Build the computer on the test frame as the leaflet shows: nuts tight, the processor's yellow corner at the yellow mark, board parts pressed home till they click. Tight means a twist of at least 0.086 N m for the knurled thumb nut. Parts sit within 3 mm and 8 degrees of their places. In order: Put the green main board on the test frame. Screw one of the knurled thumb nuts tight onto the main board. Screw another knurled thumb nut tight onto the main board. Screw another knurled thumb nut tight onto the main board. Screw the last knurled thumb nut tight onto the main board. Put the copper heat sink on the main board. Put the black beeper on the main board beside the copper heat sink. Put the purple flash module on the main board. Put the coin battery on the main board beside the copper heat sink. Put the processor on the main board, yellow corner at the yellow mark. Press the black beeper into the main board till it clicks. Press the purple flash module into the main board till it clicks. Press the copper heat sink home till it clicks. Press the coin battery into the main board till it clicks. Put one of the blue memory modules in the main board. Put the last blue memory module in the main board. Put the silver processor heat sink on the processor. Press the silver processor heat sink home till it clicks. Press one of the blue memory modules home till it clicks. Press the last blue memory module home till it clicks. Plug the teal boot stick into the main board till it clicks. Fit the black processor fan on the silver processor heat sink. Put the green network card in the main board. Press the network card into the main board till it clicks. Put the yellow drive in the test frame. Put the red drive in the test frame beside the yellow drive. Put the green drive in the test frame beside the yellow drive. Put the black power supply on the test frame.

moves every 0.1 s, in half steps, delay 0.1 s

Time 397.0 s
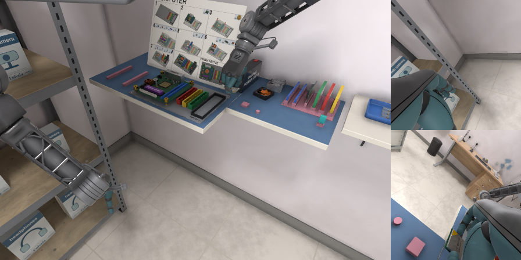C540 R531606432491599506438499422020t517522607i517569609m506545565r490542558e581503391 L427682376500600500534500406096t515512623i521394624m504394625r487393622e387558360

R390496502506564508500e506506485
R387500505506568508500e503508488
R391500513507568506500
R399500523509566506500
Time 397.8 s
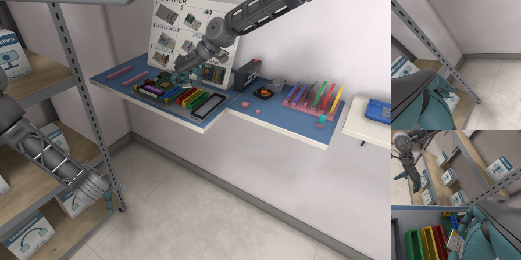C540 R493606440497598521400498495018t517523606i517568608m506545565r490542558e578503397 L427682376500600500534500406096t515512623i521394624m504394625r487393622e387559360

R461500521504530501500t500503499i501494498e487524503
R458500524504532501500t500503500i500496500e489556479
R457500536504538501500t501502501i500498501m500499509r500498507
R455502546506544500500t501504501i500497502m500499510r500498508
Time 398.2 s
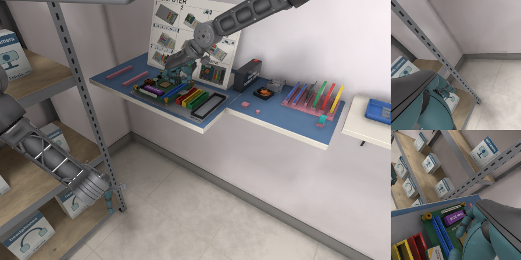C540 R485606446501597523402497518011t517527606i518561607m506544566r490541559e575512394 L427682376500600500534500406096t515512623i521394624m504394625r487393622e387558360

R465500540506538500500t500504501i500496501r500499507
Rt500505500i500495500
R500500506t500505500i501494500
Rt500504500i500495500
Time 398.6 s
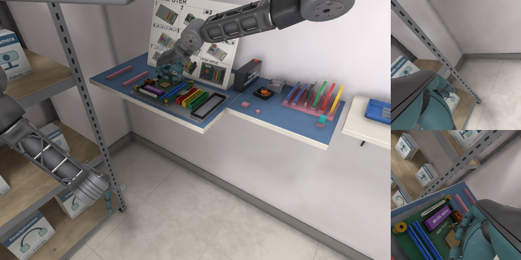C540 R481605451506597525406497534003t517532607i518557608m506543574r490540566e571522390 L427682376500600500534500406096t515512623i521394624m504394625r487393622e387558360

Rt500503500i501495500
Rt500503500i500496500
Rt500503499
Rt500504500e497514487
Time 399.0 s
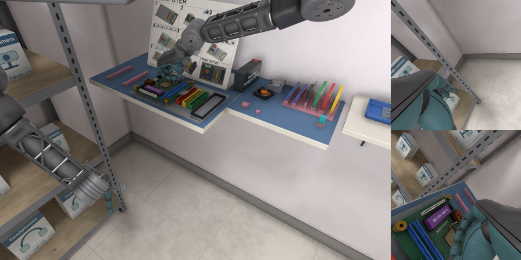C540 R481606451506597526406496534000t517536607i519552609m506543574r490540566e571522390 L427682376500600500534500406096t515512623i521394624m504394625r487393622e387558360

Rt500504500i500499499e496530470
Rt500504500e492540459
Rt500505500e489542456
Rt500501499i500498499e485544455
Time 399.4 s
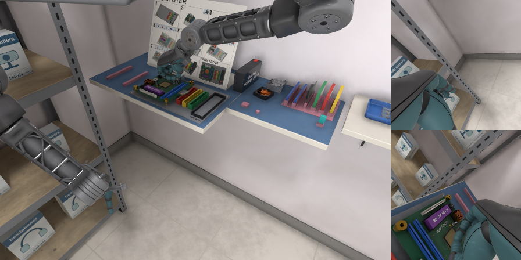C540 R480606451505597525406496534000t517540607i519552608m506543574r490540566e570529383 L427682376500600500534500406096t515512623i521394624m504394625r487393622e387558360

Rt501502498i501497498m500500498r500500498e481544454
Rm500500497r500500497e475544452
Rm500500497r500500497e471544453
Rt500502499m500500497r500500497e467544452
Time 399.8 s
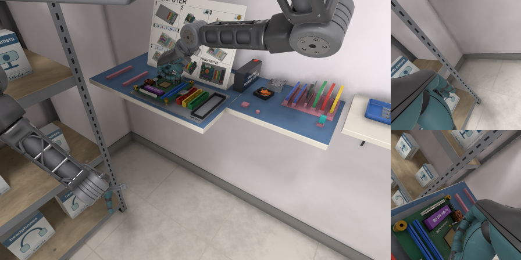C540 R480605451505597526406496534000t518540606i520551608m507544572r490540563e565538373 L427682376500600500534500406096t515512623i521394624m504394625r487393622e387558360

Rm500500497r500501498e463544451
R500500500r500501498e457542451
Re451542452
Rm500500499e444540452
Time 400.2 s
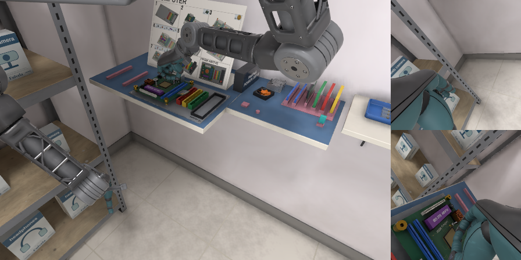C540 R480605451505597526406496534000t518540606i520551608m507544569r490541561e556547364 L427682376500600500534500406096t515512623i521394624m504394625r487393622e387558360

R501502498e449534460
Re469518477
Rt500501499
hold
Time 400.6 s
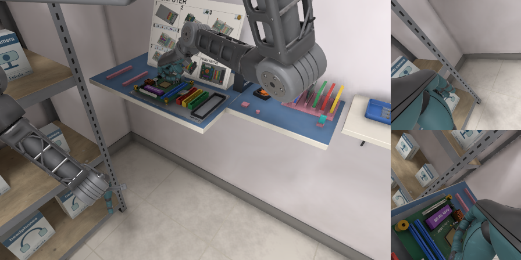C540 R481606451505596526406496534000t517540606i520551608m507544568r490541561e549551358 L427682376500600500534500406096t515512623i521394624m504394625r487393622e387558360

hold
hold
R498500493496496501500t500499500i500501500
R496498482492488500500t499491502i499512501m500500503r500499502
R494498467487472501500t499481502i497523501m500500505r500499505
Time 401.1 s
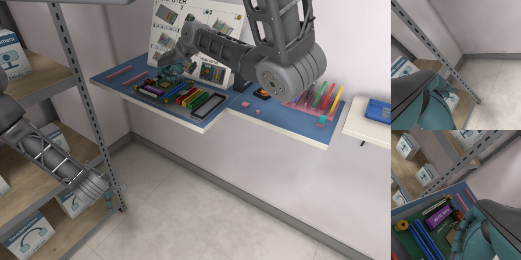C540 R480606450505597524405497532000t517539606i520552608m507544568r490541561e550550359 L427682376500600500534500406096t515512623i521394624m504394625r487393622e387558360

R491498456482460499500t498482500i496524500m500500506r500499505
R492500452476450498500t498486500
R493498455474444495500t500493499
R505500466473440493500
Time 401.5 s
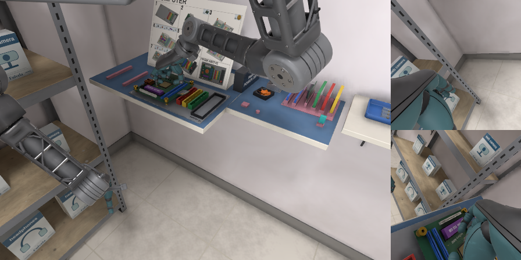C540 R478606441501599511400500502026t515519607i516577608m507543574r490540566e554547367 L427682376500600500534500406096t515512623i521394624m504394625r487393622e387558360

R517500482472440490500
R529498501473440487500
R537500516475440485500
R541506525479446484500
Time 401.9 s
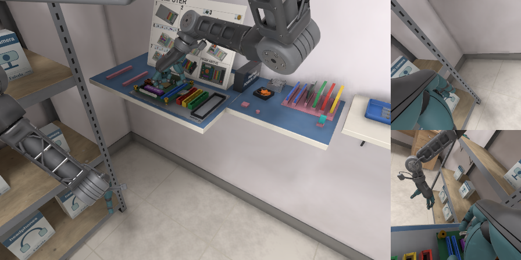C540 R483606437508600494409505460029t516517607i516578608m507544575r490540566e550544384 L427682376500600500534500406096t515512623i521394624m504394625r487393622e387558360

R540514527484454483500
R532516521489466487500
R519516513494480492500
R509510506497490495500
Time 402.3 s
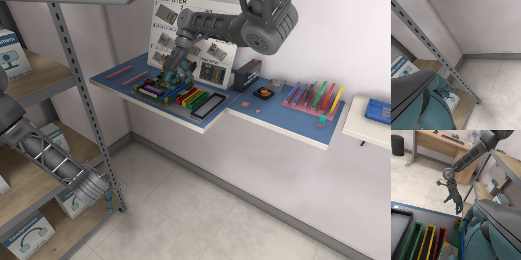C540 R491608442520597488425507434029t516517607i516578608m507544575r490540566e544540395 L427682376500600500534500406096t515512623i521394624m504394625r487393622e387558360

R503504503
hold
hold
R500514500498500506500
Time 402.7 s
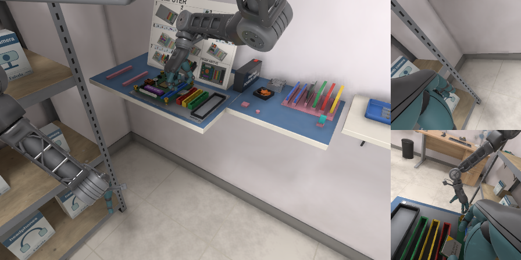C540 R492609443521597488427508432029t516517607i516578608m507544575r490540566e543540396 L427682376500600500534500406096t515512623i521394624m504394625r487393622e387558360

R498526499497498510500
R498530499
R498526499
R500516500
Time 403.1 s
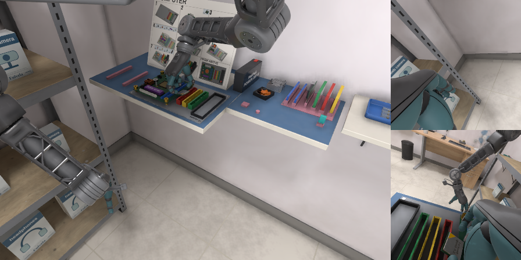C540 R491614442517598487427504431029t516517607i516578608m507544575r490540566e541541396 L427682376500600500534500406096t515512623i521394624m504394625r487393622e387558360

hold
R500502500
Rt500505500i500495500
R500500500
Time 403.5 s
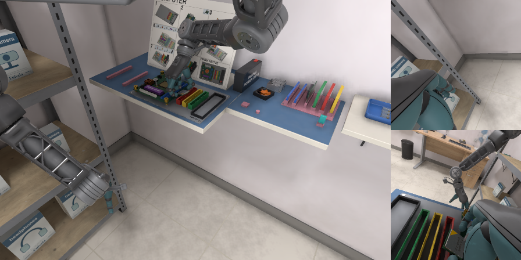C540 R491615442517598487427504431028t516517607i516577608m507544575r490540566e541541396 L427682376500600500534500406096t515512623i521394624m504394625r487393622e387558360

Ri501495500
Rt501503500i501495500
Ri501495500
Ri500495500
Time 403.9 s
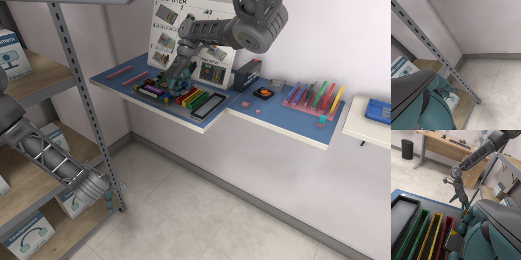C540 R491615442517598487427504431020t517522607i517570608m507544575r490540566e541541396 L427682376500600500534500406096t515512623i521394624m504394625r487393622e387558360

Rt499497499i500499499
Rt499500499i500497499m500500498r500500499
Rt500502499m500500497r500500497
Rt501504499i501496499m500500497
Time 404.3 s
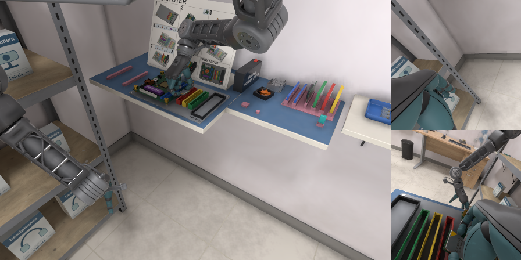C540 R492615442517598487427504431020t516521606i517568607m507544573r490540565e541541396 L427682376500600500534500406096t515512623i521394624m504394625r487393622e387558360

Rm500500497r500500497
R500496500t500503499i501495499m500500497r500500497
R500490500m500500497
R500484500m500500497r500500497
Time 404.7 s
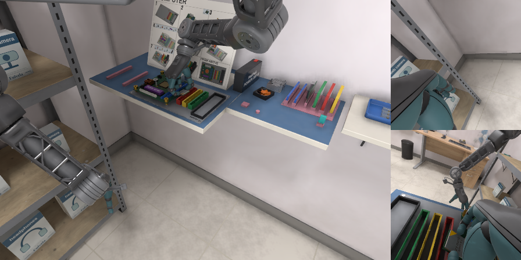C540 R491614442517598487427504431019t517522607i517569608m507544569r490540561e541541396 L427682376500600500534500406096t515512623i521394624m504394625r487393622e387558360

R500482500
R500476500m500500497r500501498
R498474499
R499482502
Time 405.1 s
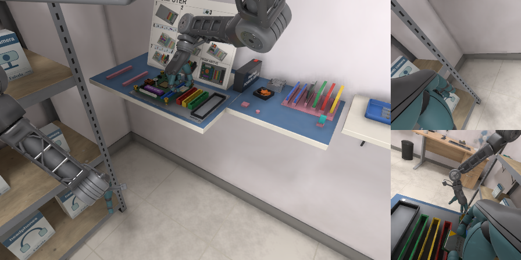C540 R491610442517598487427504431019t517523607i517569608m507544566r490541558e543540396 L427682376500600500534500406096t515512623i521394624m504394625r487393622e387558360

Rm500501498r500501499
hold
hold
R490500491500506500500
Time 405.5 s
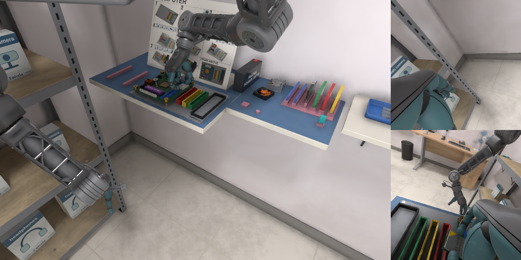C540 R491609443517598487427504431019t517523607i517569608m507545564r490542558e543540396 L427682376500600500534500406096t515512623i521394624m504394625r487393622e387558360

R478500482501516502500
R457500466503530505500
R439500457505542505500
R428500452505554505500
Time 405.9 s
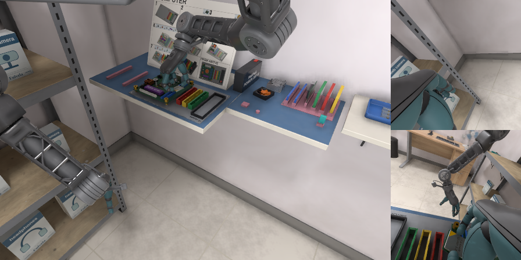C540 R483609437513598486415503447019t517523607i517569608m507545564r490542558e545544388 L427682376500600500534500406096t515512623i521394624m504394625r487393622e387558360

R427500456507560506500
R437500473507564504500
R450500495509564504500
R469498523509564504500
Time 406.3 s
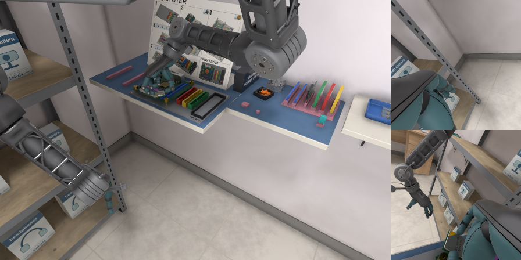C540 R469609431503599488401502489019t517523607i517569608m507545564r490542558e547549374 L427682376500600500534500406096t515512623i521394624m504394625r487393622e387558360

R486500544510564503500
R504500569510564501500
R514500588510564501500e477512486
R524500595508558500500e472512497
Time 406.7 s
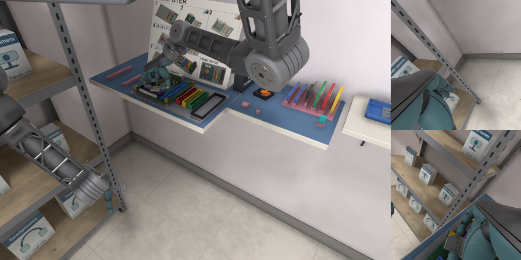C540 R469609444498600494406500535019t517523607i517569608m507545564r490542558e544552368 L427682376500600500534500406096t515512623i521394624m504394625r487393622e387558360

R526502590507550498500
R523510568505536497500
R515518545504522499500
R507522520502510499500
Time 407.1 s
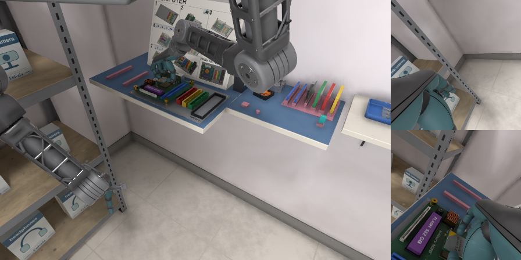C540 R473611459497600498419499559019t517523607i517569608m507545564r490542558e539553370 L427682376500600500534500406096t515512623i521394624m504394625r487393622e387558360

R502520507
R500514500
hold
hold
